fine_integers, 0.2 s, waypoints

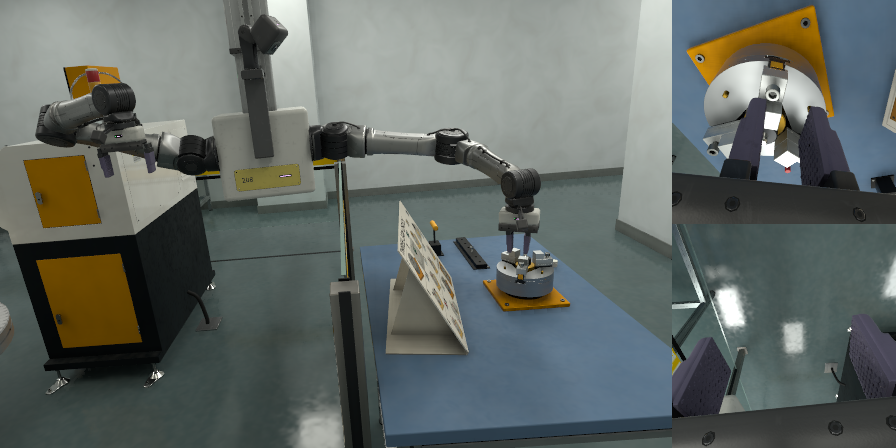R 365 -324 463, 0 0 -100, 0 -100 0, 94. L 475 656 169, 0 0 -100, -57 -82 0, 29. Base. Camera 1543 85 628, -95 8 -30, 11 99 -9
36472,-32440,46332,-31412,-6,-6,9400,47457,65643,16874,-29962,9330,-24,2880,0,0,0

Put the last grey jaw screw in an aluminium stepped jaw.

36435,-32452,46322,-31417,-6,2,9400,43543,64837,16874,-30340,8014,-21,2880,5,3,0
